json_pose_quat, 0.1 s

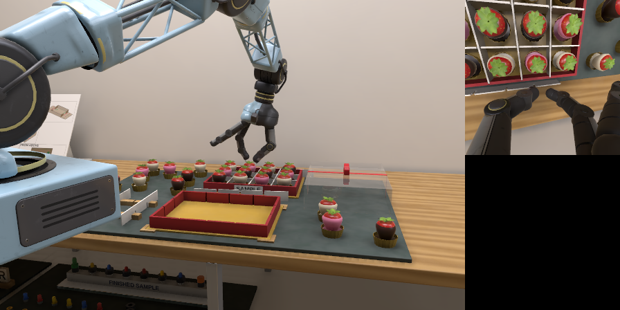R 913 106 76, -5 22 -97, -25 94 23, 12, tips 0 -19 175, 30 125 157, 0 17 178, -30 125 157. Camera -206 -567 353, 81 54 -21, 55 -83 -2
{"arm": {"position": [0.913, 0.106, 0.076], "rotation": [0.013, 0.128, -0.985, -0.113], "gripper": 0.012, "thumb": [0.000, -0.019, 0.175], "index": [0.030, 0.125, 0.157], "middle": [0.000, 0.017, 0.178], "ring": [-0.030, 0.125, 0.157]}}

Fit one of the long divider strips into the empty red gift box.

{"arm": {"position": [0.920, 0.084, 0.089], "rotation": [-0.010, 0.025, -0.996, -0.090], "gripper": 0.013, "thumb": [0.000, -0.019, 0.176], "index": [0.030, 0.124, 0.158], "ring": [-0.030, 0.124, 0.158]}}
